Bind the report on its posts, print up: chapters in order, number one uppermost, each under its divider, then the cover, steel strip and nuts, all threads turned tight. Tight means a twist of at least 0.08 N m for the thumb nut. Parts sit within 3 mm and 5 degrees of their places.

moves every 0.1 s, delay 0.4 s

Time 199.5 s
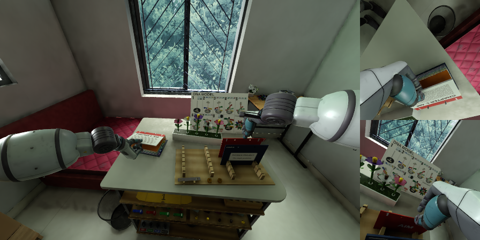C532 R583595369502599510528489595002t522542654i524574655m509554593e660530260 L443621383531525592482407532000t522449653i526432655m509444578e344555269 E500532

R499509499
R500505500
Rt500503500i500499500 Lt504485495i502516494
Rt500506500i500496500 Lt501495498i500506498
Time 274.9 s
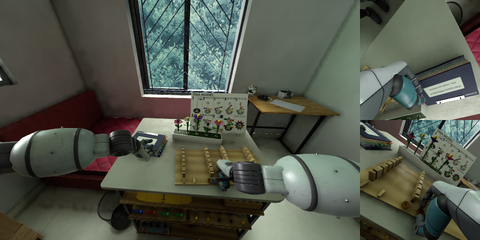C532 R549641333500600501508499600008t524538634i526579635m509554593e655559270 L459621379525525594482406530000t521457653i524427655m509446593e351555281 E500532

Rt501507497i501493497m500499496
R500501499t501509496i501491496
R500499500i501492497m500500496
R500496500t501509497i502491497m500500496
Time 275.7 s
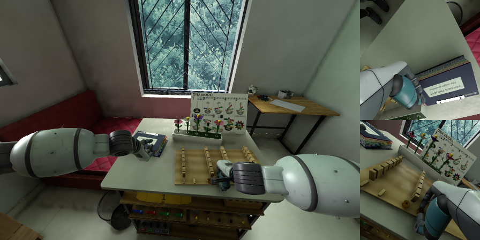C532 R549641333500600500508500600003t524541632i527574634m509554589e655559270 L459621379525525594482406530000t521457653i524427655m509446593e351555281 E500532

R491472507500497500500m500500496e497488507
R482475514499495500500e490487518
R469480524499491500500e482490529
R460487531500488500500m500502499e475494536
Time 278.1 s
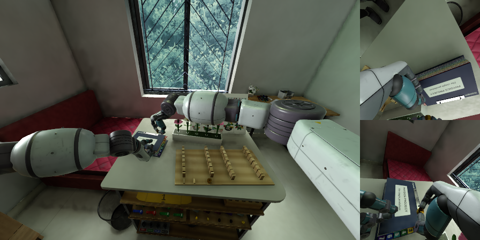C532 R465617401501600499432501573004t524541633i527574635m509556579e582550325 L459621379525525594482406530000t521457653i524427655m509446593e352555281 E500532

hold
hold
hold
hold
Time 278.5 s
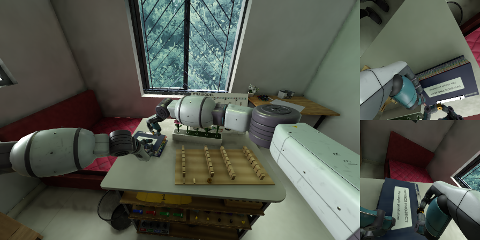C532 R458625405501600500429501571004t524541633i527574635m509556579e573554326 L459621379525525594482406530000t521457653i524427655m509446593e351555281 E500532

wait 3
R501501503
R501502507 L500501500
R502502511 L500503501
R502502513 L500504501
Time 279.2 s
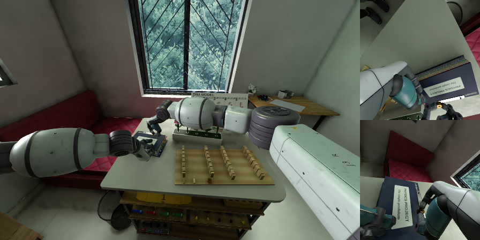C532 R458626406500600500430500571004t524541633i527574635m509556579e573555326 L459621379525525594482406530000t521457653i524427655m509446593e351555281 E500532

R502502510 L501504501
R501503504 L501504500
R500503501 L500505500
R500504501 L500505501
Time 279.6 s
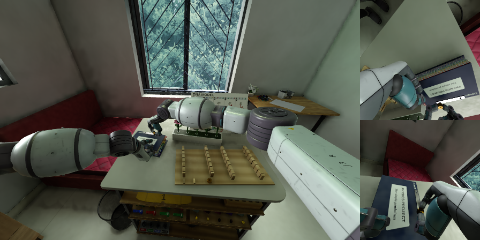C532 R459627409500600500430500571004t524541633i527574635m509556579e572556327 L459622380525525594482406530000t521457653i524427655m509446593e351555281 E500532

R500503501 L500506501i499496502
R500503500 L499506501i499494502
R500502500 L499505501i499492502
L499505501i499491502
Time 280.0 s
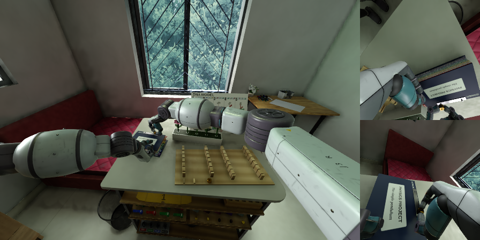C532 R459628411500600500430500571004t524541633i527574635m509556579e570557327 L459623380525525594482406530000t521457653i525431654m509446593e352556281 E500532

Li498489502
Li498488502
Li498487503
Li498486503
Li498485503
Li498485503
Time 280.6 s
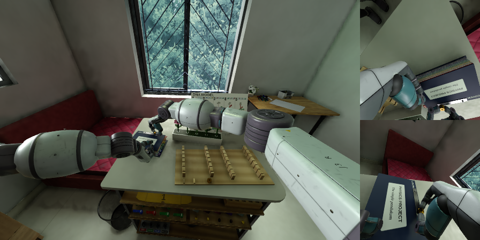C532 R459629411500600501430499571004t524541633i527574635m509556579e570558327 L459624380526525593482406530000t522457653i525433653m509446593e352556282 E500532

R500502500499501500500 Li498484503
R500502500500508500500e499494501 Li498484503
R500502500500516500500 Li498483503
R500502499500526500500e497504500
R500502499500534499500 Li498483503
R500502499500540499500
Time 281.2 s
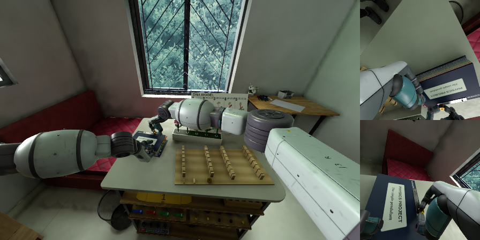C532 R459629411500600500431500573004t524541633i527574635m509556579e570558327 L459623380526525593482406530000t522457653i524430654m509446593e352556282 E500532

R500502499500544499500 Li498483503
R499501498500547499500e462502502
R498501499501549499500 Li498483502
R498501499501550499500e443503499
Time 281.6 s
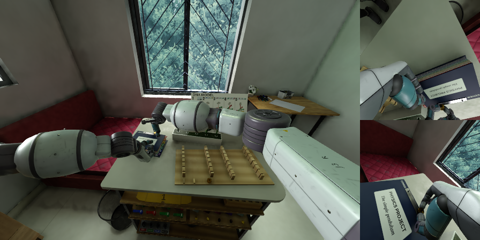C532 R459629411500600500467500594004t524541633i527574635m509556579e568558327 L459623380526525593482406530000t522457653i524429655m509446593e352556282 E500532

R498501499500550499500
R498501499500542498500
R498501499500531498500e451502494
R498501500500518498500
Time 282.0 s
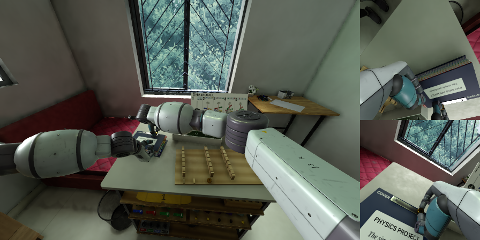C532 R460629410499600500537500593004t523541633i527574635m509556579e554560328 L459623380525525594482406530000t522457653i524428655m509446593e352556282 E500532

R498501500500507499500
hold
R499501501t503509497i502490495 Li498483503
Rt502507497i501492495
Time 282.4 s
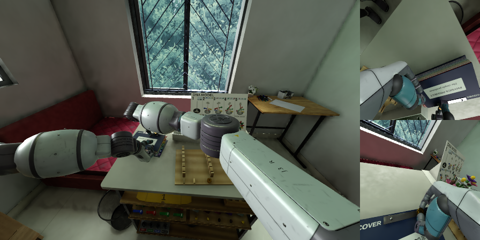C532 R459629410499600500580500560004t523541633i527574635m509556579e532562326 L459623380526525594482406530000t522457653i524428655m509446593e352556282 E500532

R499500501t501503499i501496498
R499499501t499500500i500500501 Li498483502
R500499501499492500500t499499500i500501500
R500499501499481500500
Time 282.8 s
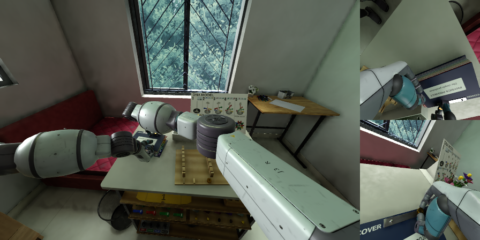C532 R459629410500600501582500557004t524541633i527574635m509556579e529562325 L459623380526525594482406530000t522457653i524427655m509446593e352556282 E500532

R501500502500467500500t500499500i500500499e545494508
R501501504500455501500t500497499i500501499
R501501504499449501500i500502499e561493504
R501502503499448501500t500498500e557494501
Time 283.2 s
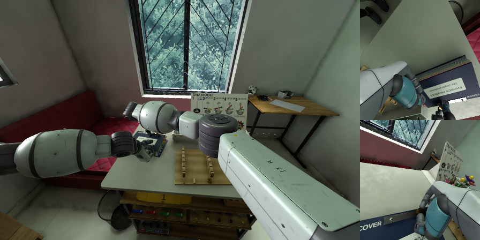C532 R459629409500600500577500564006t523539634i526576636m509556579e531561326 L460623380526525593481406530000t522457653i524427655m509446593e352556282 E500532

R500501502499450501500i500502500m500500501
R500502503499453502500t501500500m500499507e539501497
R500501504499458502500m500500507
R500501503499462502500t501501500m500499512e519500498
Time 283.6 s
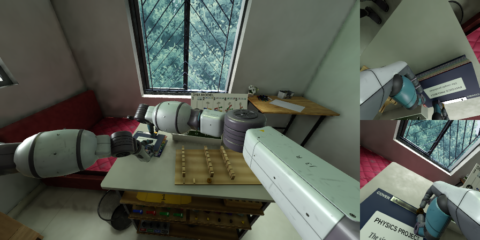C532 R459628410501600500520500598010t523537633i526578635m509556579e552559328 L459623380526525594482406530000t522457653i524427655m509446593e352556282 E500532

R499501502500469502500t500505500i500496500e510499500
R500500504500477502500i500495500
R500500503499492501500i500499500
R500502502499508501500t500499500i500499499
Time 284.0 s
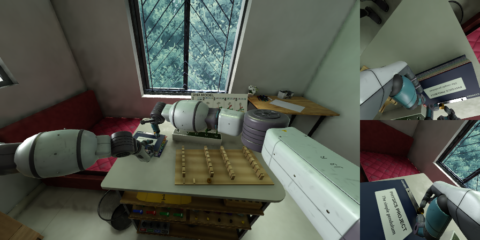C532 R459629410502600500454501589010t524537633i526580635m509555586e567558327 L459623380526525594482406530000t522457653i524427655m509446593e352556282 E500532

R500502500500522501500t501507496i502491495m500500497e499504500
R501502500500532500500t502515492i503483491m500499496 Li498482503
R501502500500539500500t503518491i504481490m500499496
R500501499500543500500t502516493i503482491m500500496
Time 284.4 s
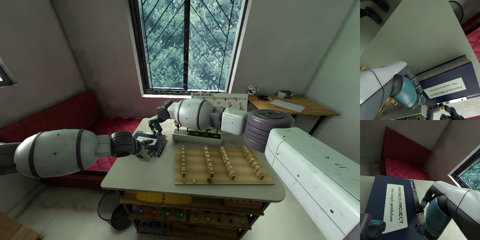C532 R459628411500600500434500575005t524541633i526577635m509554593e570558327 L459623380526525593482406530000t522457653i524427655m509446593e352556282 E500532

R499501499500547499500i502482491m500500496
R499502499500550499500t501514493i501484492m500500496e452501502 Li498484503
R500502499501552499500t501512494i503486493m500500496
R499502499500552498500t501509496i502489495m500500497 Li498485502
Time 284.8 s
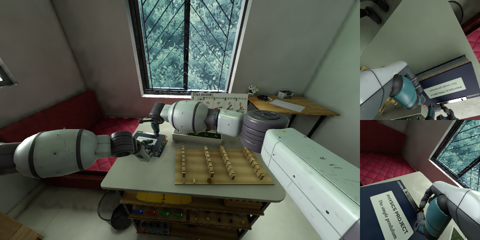C532 R460628411499600500478500598002t525542632i530576635m509553589e567559327 L459623380526525594482406530001t522457653i524426655m509446593e352556282 E500532

R499502499500545498500t501504498i501495498m500499500e440505493 Li498486501
R499502499500534498500t500501500i499500500m500500503 Li498487501
R500502500500512498500t500499500i500501500
R501502501500489499500i500501500
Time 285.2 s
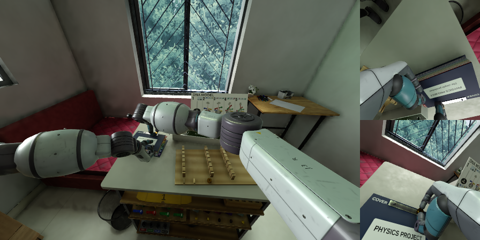C532 R459628410498600500551501586002t524542632i527575635m509554583e549561328 L460623380526525594482406530001t522457653i523425657m509446593e352556282 E500532

R502502502500470500500t500499500i500501500e540495507
R501502503499456500500t500498500i500502500
R501502503499449500500t500498500i500502499e561494504
R501502503500447501500t500498500i500502499
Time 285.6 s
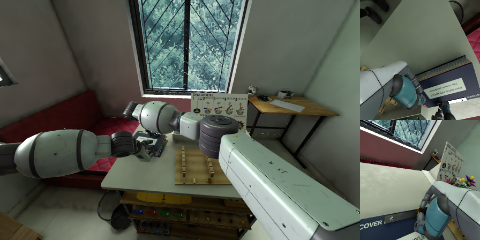C532 R459628410500600500576500564004t524541632i526577636m509554586e532563326 L460623380526525593481406530000t522457653i524427655m509446593e352556282 E500532

R501500503500450501500i500501500e550497499 Li498485501
R500501503499453501500m500500501
R499500503499457502500m500500504e529501497
R499502502499461502500t500500501m500501507e521500497
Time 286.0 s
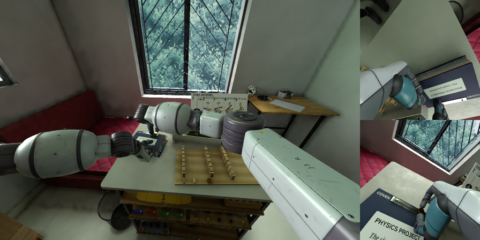C532 R459629410501600500521500598007t525539632i526579635m509554586e551560328 L459623380526525593482406530000t522457653i524427655m509446593e352556282 E500532

R499500502499468502500t499504501i500496500e511497499 Li498483503
R500500503499476502500i500495500
R500501503500489501500t500499500i500499500 Li498482503
R500502501500506501500t501505497i501494497m500500498
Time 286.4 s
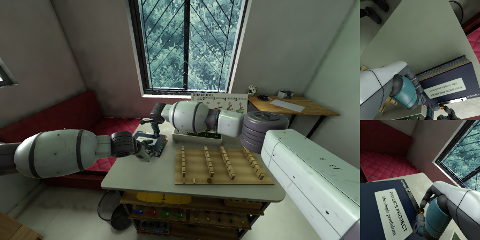C532 R459629411501600500455500589008t525538632i526580635m509554589e567560327 L459623380526524593482406530000t522457653i524428654m509446593e352556282 E500532

R500502500500521501500t502514493i503487493m500499496e499503500
R500501500500531500500t502519491i503482490e493507500
R500501500500538500500t502516492i503484491m500500496 Li498482503
R500501500500543500500t502516493m500500496
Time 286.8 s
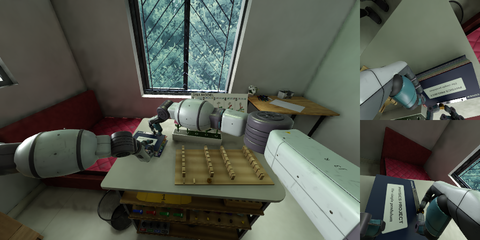C532 R459628411500600501434500575006t524540633i526577635m509555593e570560327 L459623380526524593482406530000t522457653i524428654m509446593e352556282 E500532

R500501499500547499500t502515493i503485492m500500496e465499503
R499501499500550499500t502513494i503486493m500500496 Li498483503
R499501500501551499500t501512495m500500496e445502500
R499501500500552498500t501511495i502488494m500500496
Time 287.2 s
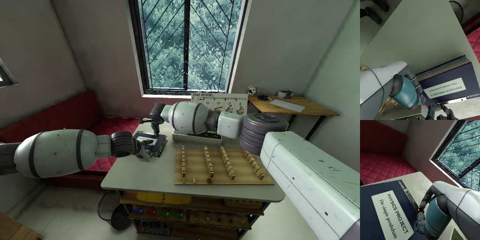C532 R459628410499600500477500597002t524543632i527576635m509554588e567562327 L459623380526525594482406530000t522457653i524427655m509446593e352556282 E500532

R499501499500546498500t501510495i501489494m500500496e439498494 Li498485502
R499501499500535498500t501509496i501490495m500501497
R500501500500521498500t501508497i501491496
R500501500500509499500t501507497i501492496m500501499 Li498486502
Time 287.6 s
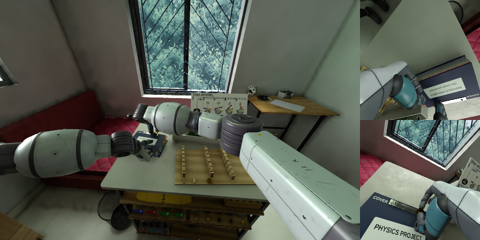C532 R459628410498600500549501587002t524542633i528575635m509554582e550563328 L459623380526524594482406530001t522457653i524425656m509446593e352556282 E500532

hold
Rt500506497i501493496
Rt500506498
Rt500503499i500497498
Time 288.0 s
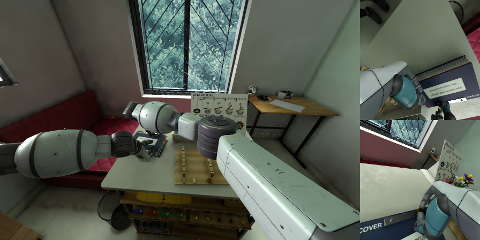C532 R459629409500600500582500558003t525542632i527576635m509555579e530563325 L460623380526525593481406530001t522457653i524426656m509446593e352556282 E500532

Rt500501500i500500501 Li498485502
R501501501500494500500t500499500i500501500
R501501501500483500500e525495506
R501502502500469500500t500499500i500501500
R502501503499456500500t500498500i500501500e557493508
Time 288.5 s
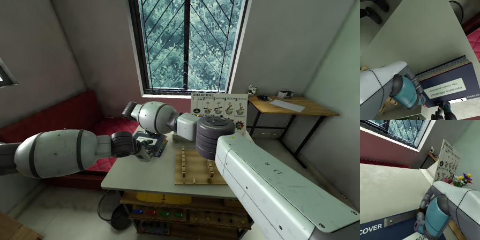C532 R459629409500600500582500557003t525542633i526576635m509556578e529563325 L460623380526525593482406530000t522457653i524427655m509446593e352556282 E500532

R502502503499449500500t500497500i500502500
R501501503499447501500e559495502
R500501503499449502500
R500501502499452502500m500499506e542499497
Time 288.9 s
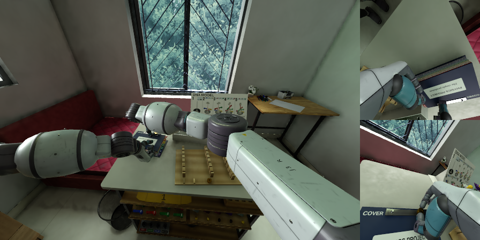C532 R459629410501600500559499581006t525540633i526578636m509556578e538562327 L460623380526525593481406530000t522457653i524428655m509446593e352556282 E500532

R500502502499456502500t499500500m500498509
R499500503500460502500m500498509e521500498 Li498484502
R499502502500467502500t499504501i500496500m500500509e513497499
R499500502500474501500t500502500i500497499
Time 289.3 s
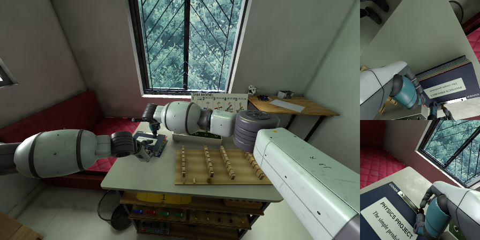C532 R459629410501600500487500599009t525538633i526580636m509555579e561559328 L459623380526525593482406530000t522457653i524428655m509446593e352556282 E500532

R500501502499487501500t501508497i501491496m500501501
R500502501499504501500t502516492i503485492m500500496
R500501501500519501500t503520490i504482490e501503499
R501501500500530500500m500500496e495508500 Li498483503
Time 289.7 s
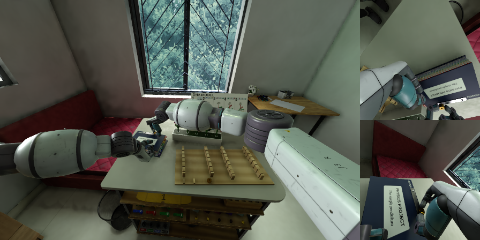C532 R459629411501600501438500578006t524540633i526577636m509553591e570558327 L459623380526525593482406530000t522457653i524428655m509446593e352556282 E500532

R500501499500538500500t502518491i502483491m500500496
R499501499500543500500t502516492i499484492m500500496 Li498483503
R498501499500546499500t502514493i498486493m500500496e464499503
R499501499500549499500t502512494i499487494m500500496 Li498484502
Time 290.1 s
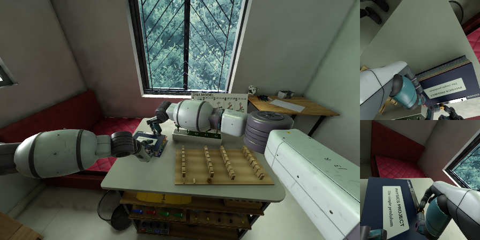C532 R459628411500600500447500585002t525542632i530575634m509554588e570559327 L459623380526525593482406530000t522457653i524428655m509446593e352556282 E500532

R499501499501551499500t502510495i500489494m500500496e447502500
R499501499500552498500t501509496i501490495m500501497
R499501499500547498500t501505498i501495498m500501500e439503494 Li498485502
R499501499500537498500t500501500i501500500m500500502
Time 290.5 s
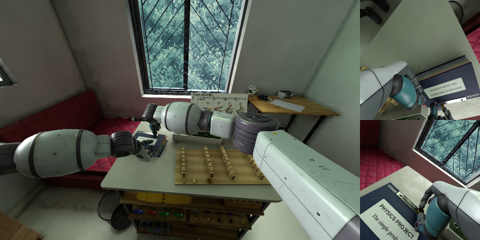C532 R459628410499600499510501599002t524542633i528576635m509554583e561561328 L459623380526525594482406530001t522457653i524426656m509446593e352556282 E500532

R500501499500517498500t500499500i501501500
R501501500500493499500i500501500
R502501502500473499500t500499500e535496506 Li498484502
R501501503500458500500t500499500i500501500
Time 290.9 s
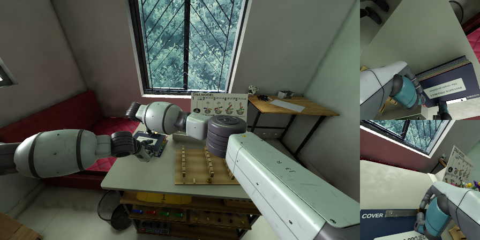C532 R459628410499600500573501568003t525542633i527576635m509555580e538563326 L460623380526525593481406530000t522457653i524427655m509446593e352556282 E500532

R501502504500450500500t500497500i500502500e560494505
R501502503499448501500t499497499e558494502
R500501503499449501500
R500500503500452501500t499499500m500499504e542499497
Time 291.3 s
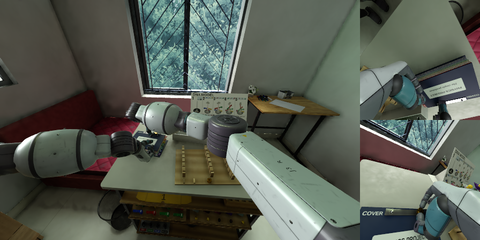C532 R459628410500600500560500580005t525540633i527578636m509554582e538563327 L459623380526525593482406530000t522457653i524427655m509446593e352556282 E500532

R500501502500455502500i499500500m500500507
R499501502499459502500t500500501m500500508e522499498
R500501503499466502500t500504501i499496500m500501507e513497499
R500500503500474502500t500502500i500498499
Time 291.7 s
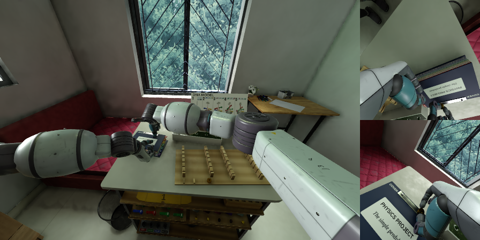C532 R459629410502600500480500598009t524537632i527579636m509554583e564561327 L459623380526525593482406530000t522457653i524427655m509446593e352556282 E500532

R500500503t501509496i502491496m500500499
R500501501499504501500t500501500i500497500m500500501e500496501
R500501500499519500500t500501499i500497499m499500500e498502500 Li498483503
R500501500500530500500t501509496i502490495m500500498e495509499
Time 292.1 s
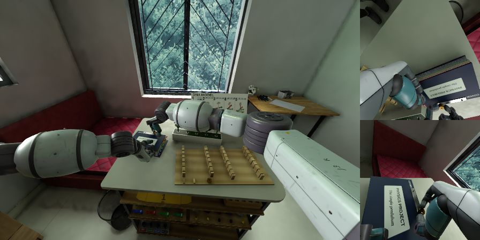C532 R459628411501600500438500578006t524539633i526577636m509554592e570560327 L459623380526525593482406530000t522457653i524427655m509446593e352556282 E500532

R500502500500538500500t502517491i503483490m500500496
R500501500501543500500t502515493i503484491m500500496
R500501499501546499500i503484492m500500496e466500503
R499501499500549499500t502514495i503485493m500500496 Li498485502
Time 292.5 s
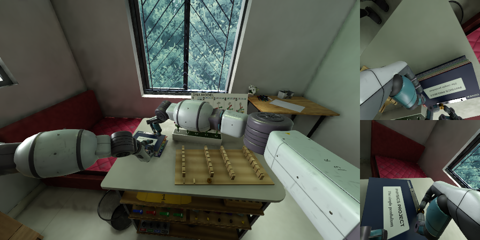C532 R459628411500600500448500585004t524541632i526576635m508554592e570561327 L459623380526525593482406530001t522457653i524426655m509446593e352556282 E500532

R499501499500551499500t502513495i503486493m500500496e444502501
R499501499500552498500t501511496i502488494m500500496
R499501499500546498500t501505498i501493497m500500499e439496496
R499501499500536498500t499500500i499500500m500500502
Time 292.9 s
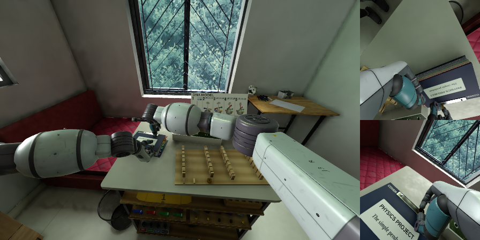C532 R459629410498600500520501598003t524542632i527575635m509554586e556563327 L459623380526525593482406530001t522457653i524426656m509446593e352556282 E500532

Rt500499500m500500503
R500502500500494499500i500501500
R501502502500473499500t500498499e534496506
R502502502500457499500i500501499 Li499485502
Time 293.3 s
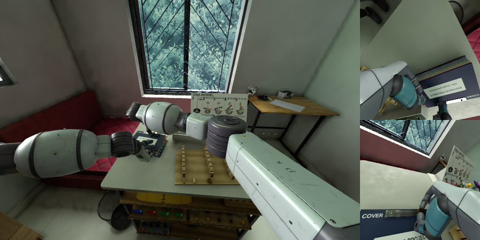C532 R459628410499600500573501568003t525542633i527575636m509554583e538563326 L460623380526525593481406530000t522457653i524427655m509446593e352556282 E500532

R501501503499450500500t500497500i500502499e562494504
R501502503499448501500t500497500
R500501503499449501500e551496499 Li498485502
R500502502499452501500t500500501m500500503
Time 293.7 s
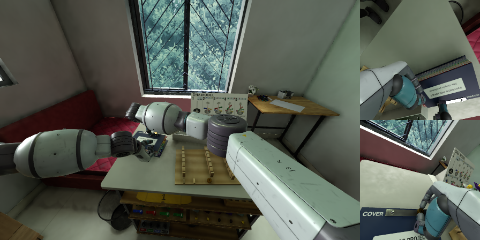C532 R459628410500600500560499580006t524540632i526577636m509554586e538562327 L459623380526525593482406530000t522457653i524427655m509446593e352556282 E500532

R500500503499455502500t500500501m500500505e532500497
R500502502499459502500m500500505 Li498484502
R500500503500466502500t500503500i500497500m500500504e512496500
R499501503500474502500t500505500i500495500m500500503
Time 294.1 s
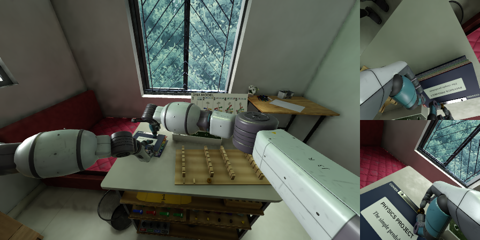C532 R459629410502600500488500599009t524537632i526579635m509554586e561561328 L459623380526525593482406530000t522457653i524428655m509446593e352556282 E500532

Li498483503
R500502501500504501500t500503498i500497498m500500499 Li498483503
R501502501500519500500t501510495i502491495m500500496e499503500
R500502500499530500500t502517491i503485491e493507500 Li498483503
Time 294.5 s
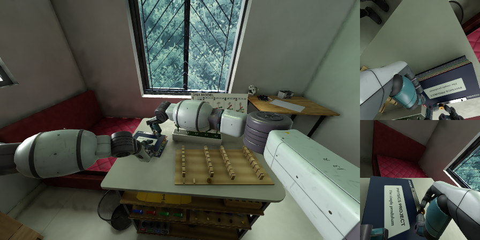C532 R459629411501600500438500578007t524539633i526578635m509554592e570560327 L459623380526525593482406530000t522457653i524429654m509446593e352556282 E500532

R500501500500537500500t502515493m500500496
R500501500501542500500t502516493i503484492m500500496
R500501499500546499500t502515493m500500496e466501503 Li498484502
R499501499500550499500t502514494i503486493m500500496
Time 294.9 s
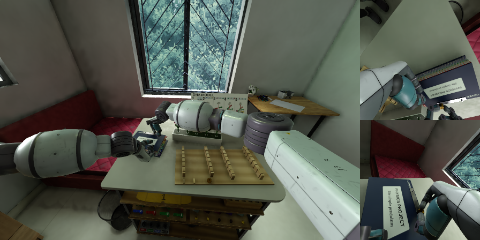C532 R459628411500600500448500585003t524542632i527575634m509554590e570560327 L459623380526525593482406530000t522457653i524427655m509446593e352556282 E500532

R499501499500552499500t501512495i503487494m500500496e445502500
R499501499500552499500t501510495i502489494m500500496 Li498484502
R499501499500546498500t501509496i501490495m500500496e439496495
R499501499500536498500t501507497i501492496m500501497
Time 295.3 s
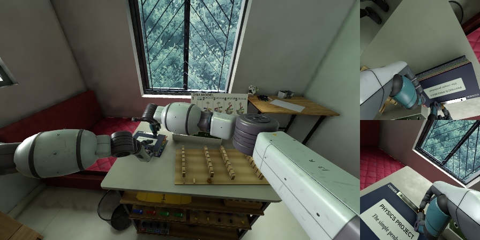C532 R459628410499600500510501599002t525542633i527575635m509554585e561562327 L459623380526525593482406530000t522457653i524427655m509446593e352556282 E500532

R499501499500522498500i501492496
R500501499499509498500t500506497i501493496m500501499 Li498483503
Rt500505498i501493497
hold
